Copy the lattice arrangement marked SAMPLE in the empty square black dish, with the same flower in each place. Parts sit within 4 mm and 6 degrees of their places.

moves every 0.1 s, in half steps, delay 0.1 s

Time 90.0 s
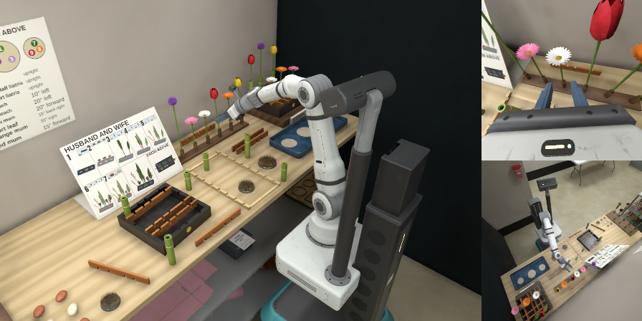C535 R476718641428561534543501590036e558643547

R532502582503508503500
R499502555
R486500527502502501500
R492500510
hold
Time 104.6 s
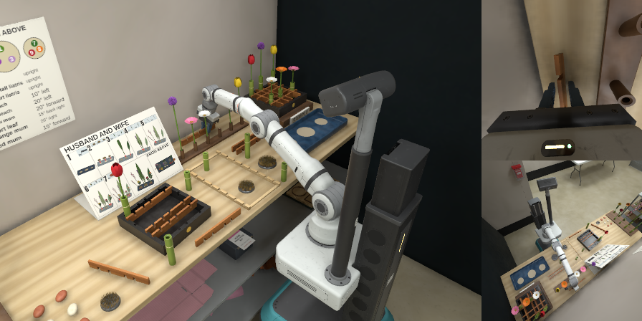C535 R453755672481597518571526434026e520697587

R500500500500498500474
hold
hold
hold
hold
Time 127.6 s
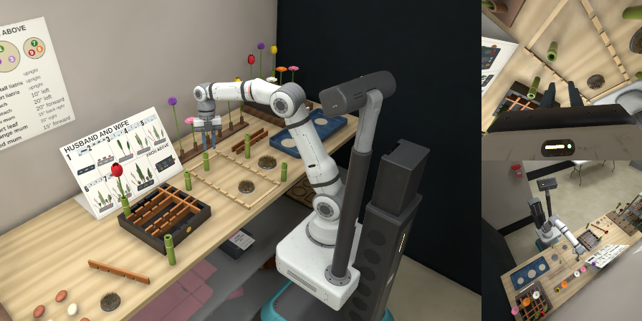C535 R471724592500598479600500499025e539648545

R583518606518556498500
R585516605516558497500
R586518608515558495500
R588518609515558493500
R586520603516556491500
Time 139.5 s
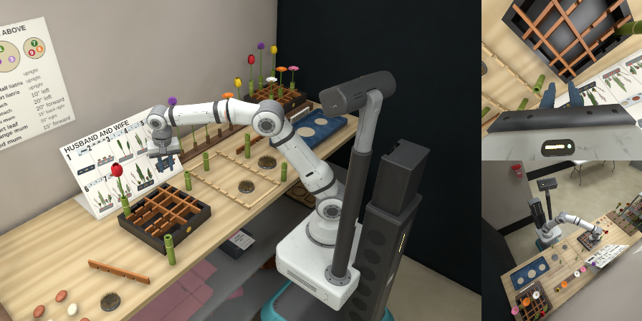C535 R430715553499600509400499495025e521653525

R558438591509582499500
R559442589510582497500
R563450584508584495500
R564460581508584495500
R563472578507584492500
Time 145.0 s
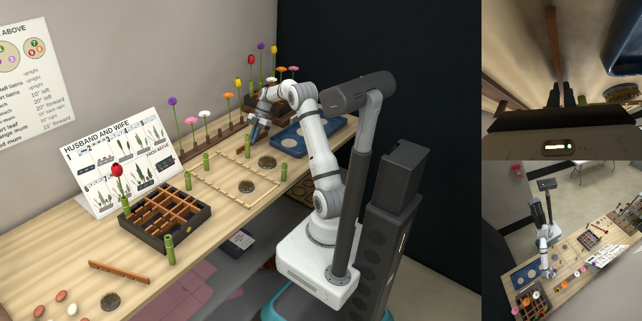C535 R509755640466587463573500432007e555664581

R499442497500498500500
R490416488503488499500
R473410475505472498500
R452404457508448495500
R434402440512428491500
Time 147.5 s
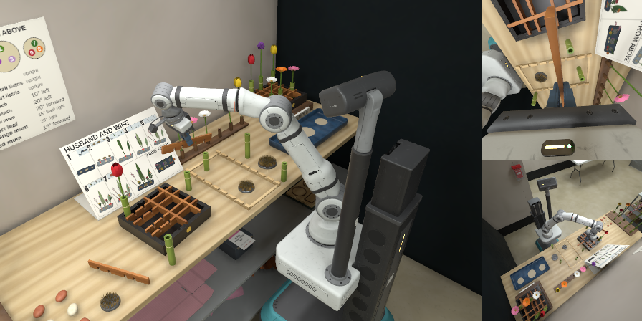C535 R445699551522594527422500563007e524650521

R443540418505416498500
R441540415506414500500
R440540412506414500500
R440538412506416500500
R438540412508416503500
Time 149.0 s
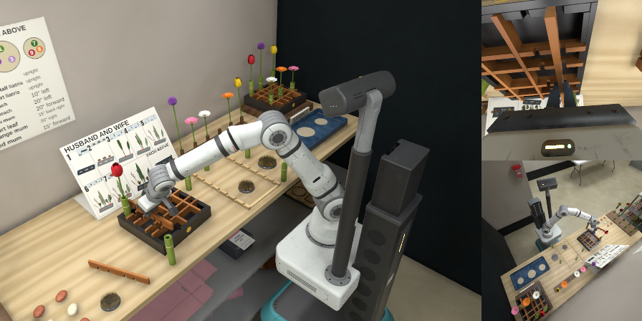C535 R414736504464589529438500422007e521653503

R501500503500500500500
R499500502
hold
hold
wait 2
R494500494
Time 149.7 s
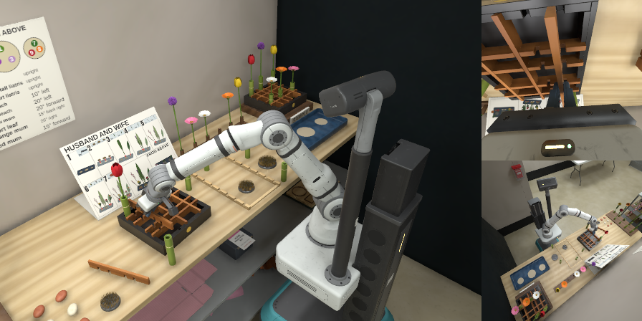C535 R413736504464589529438500422007e521653503

R487502489503500499500
R488508491
R494516498
R499518502
R501522503
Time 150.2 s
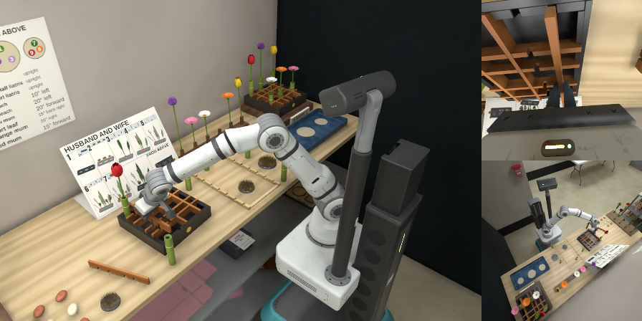C535 R411739502464589530438501422007e519655502

R498520499498500499500
R497514497
R497510503
R499508508
R497510503
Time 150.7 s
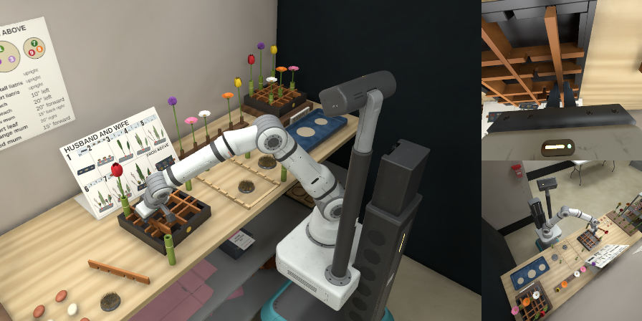C535 R411742503465589529438501422007e517656502

R497508497
R498510499
R503512503502500501500
R502512501501500503500
R499514497503500503500
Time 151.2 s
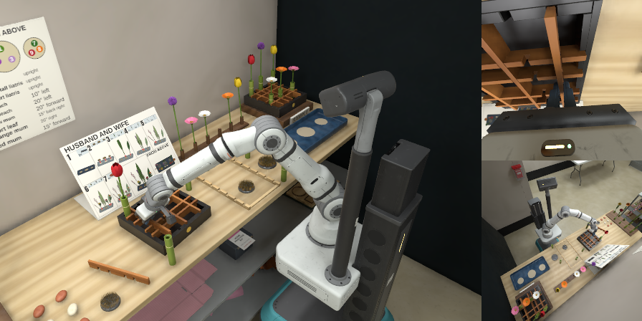C535 R411745503464589529438501422007e517656502

R499514497504500506500
R501514498504500506500
R503510499
hold
hold
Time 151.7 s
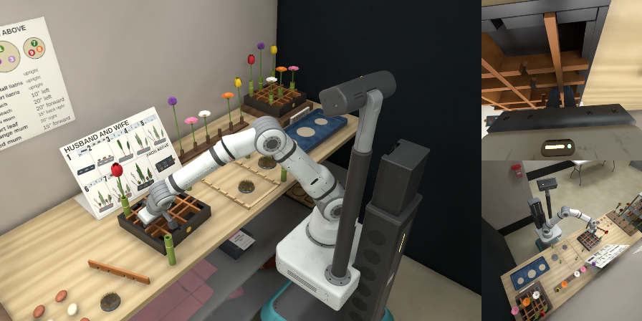C535 R411747503461587531438501422007e516656501

hold
R500502500500500500514
hold
hold
R500502500
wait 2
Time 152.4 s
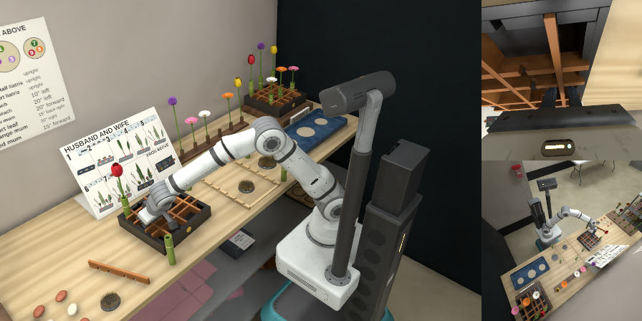C535 R411748503461587531438501422021e516656501

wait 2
R500472500
R499446497500500500504
R497426490500498500500
R490430475500494500500
R476454438500486500500
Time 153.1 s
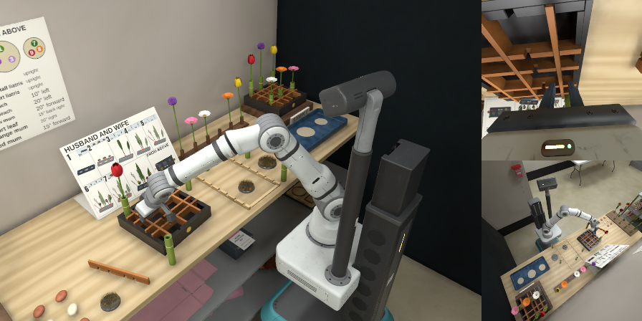C535 R410734499460587530440501420025e520654501

R463482402500478500500
R454504379500474500500
R454510375499474502500
R454514375499474502500
R457520384499474502500
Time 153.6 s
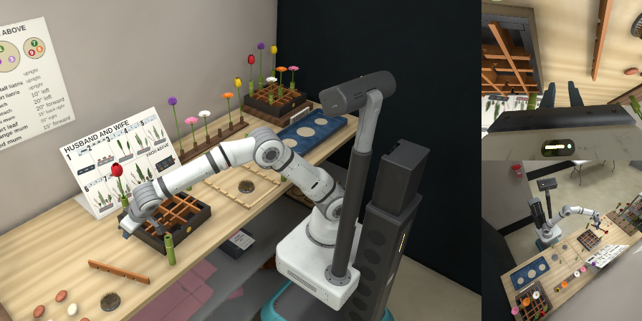C535 R400734472455587522457501410025e512663490

R470532419500482500500
R485538459500490500500
R494528487
R499510497497498501500
hold
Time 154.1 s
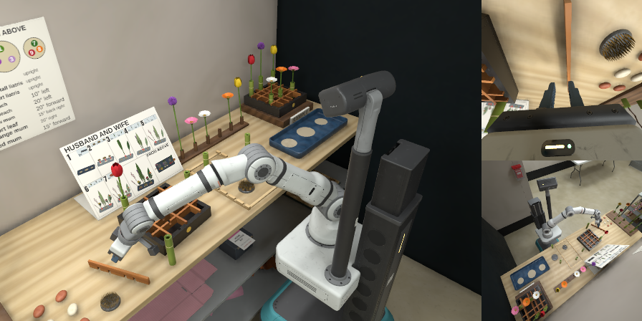C535 R395741460453587517466500406025e507670484

hold
hold
R500500500
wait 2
R492516487
R485534476
R487548476
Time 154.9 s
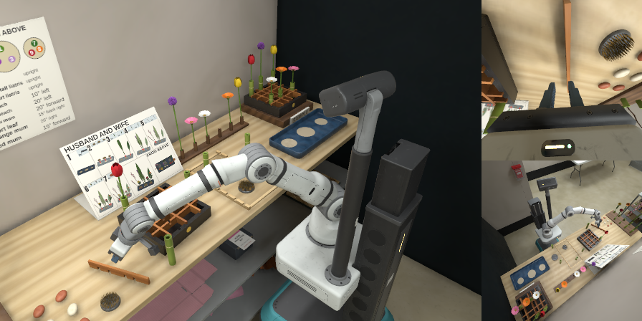C535 R394743459453587517466500406025e505672483

R495548490
R499546497
R500542500
R500526500
hold
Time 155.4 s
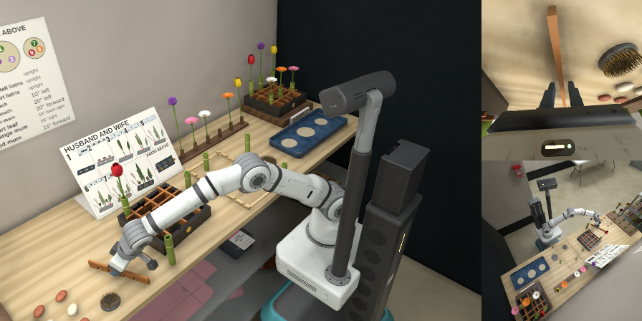C535 R393755457453587517466500406025e503676481

hold
R500498500500500500475
hold
hold
hold
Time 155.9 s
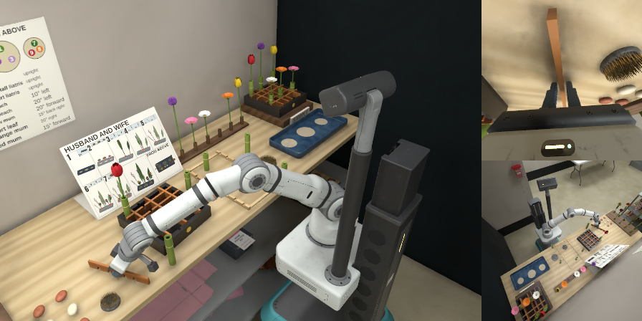C535 R393755457453587517466500406009e503676481

hold
hold
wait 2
R500474500
R502446501
R508424503499502497500
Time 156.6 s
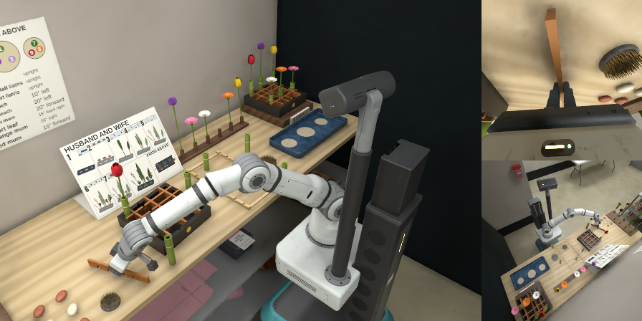C535 R393748457453587517466500406007e504675482

R515424505498506495500
R533420514495516485500
R557420525489524477500
R577428545487532472500
R589440566484534473500
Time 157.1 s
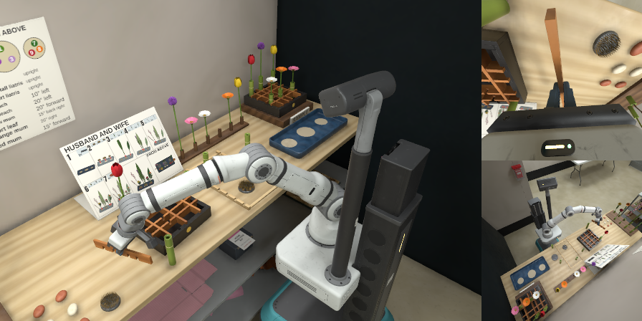C535 R406729463471594517449500414007e509667486

R585456588489532479500
R575466604494526487500
R561478614499520496500
R549488622503516503500
R524502628510506512500
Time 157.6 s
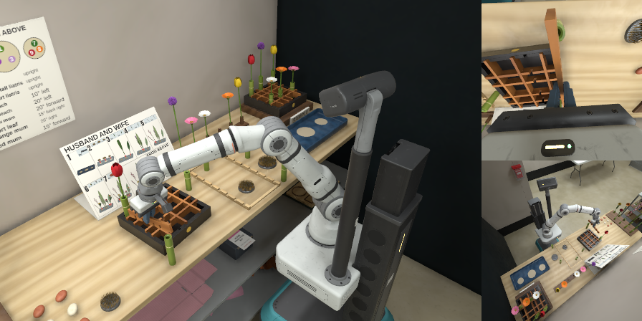C535 R422722491478596518433499426007e523652500

R499518625518498519500
R482542602520492520500
R477558575517490517500
R483560541510492512500
R492548516
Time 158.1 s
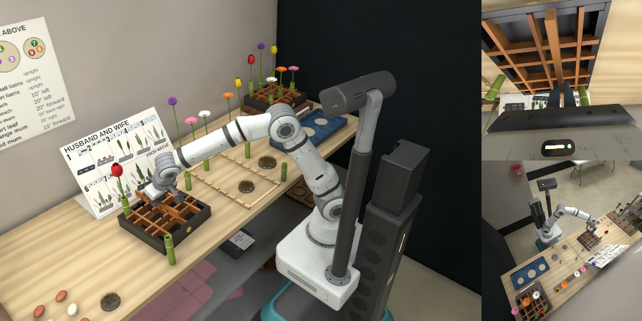C535 R419734511464589528438500422007e527649506

R497526501
hold
hold
hold
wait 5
R501508498503500499500
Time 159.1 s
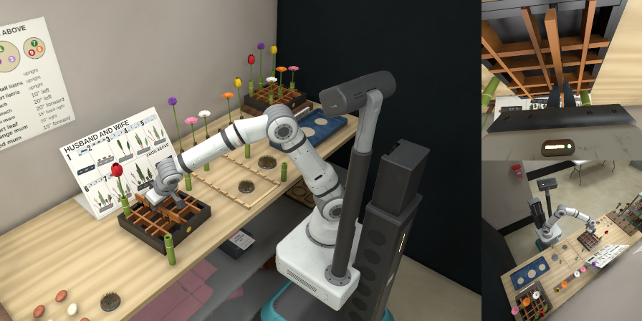C535 R419736511464589528438500421007e526649506

R501518498
R503524499
R502522501
R499518497
R495514496499502497500
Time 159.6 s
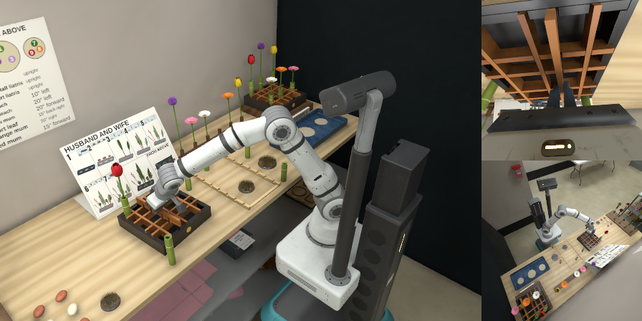C535 R419741511464589529438501422007e524651506

R497510503
R498508510
R498508506499500502500
R496508499
R500512500
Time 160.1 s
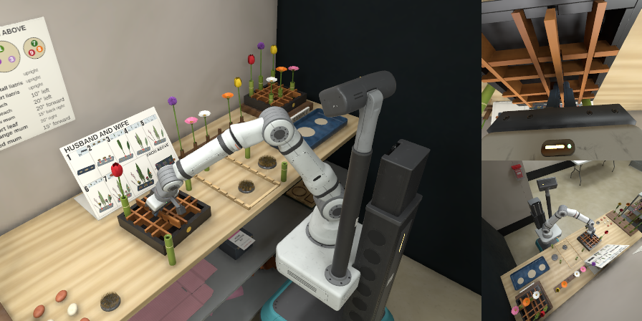C535 R418743511465589529438501422007e523651506

R503512503502500501500
R503512503
R501514498503500503500
R501518498505500504500
R501516498505500504500
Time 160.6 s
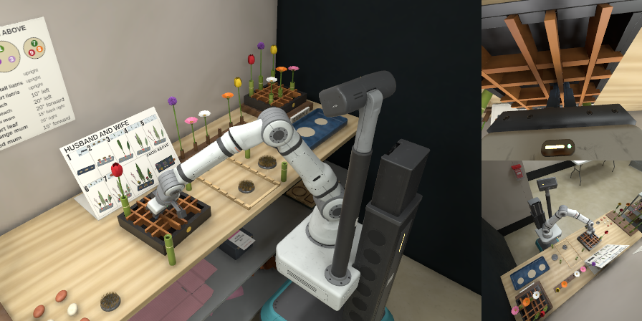C535 R418747511463588531438501422007e522652505

R502508501503500503500
hold
hold
R500504500500500500514
hold
hold
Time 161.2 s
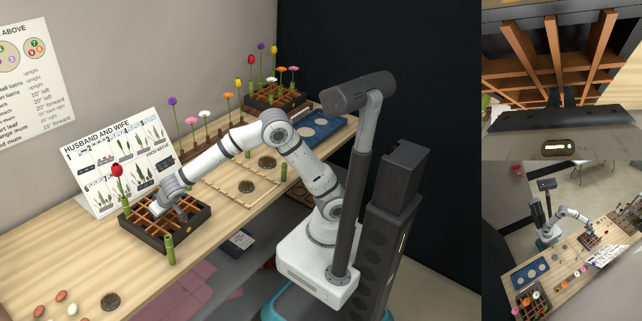C535 R418748511461587532438501422014e522652505

R500500500
hold
hold
hold
R500472500
R501444503500500500523
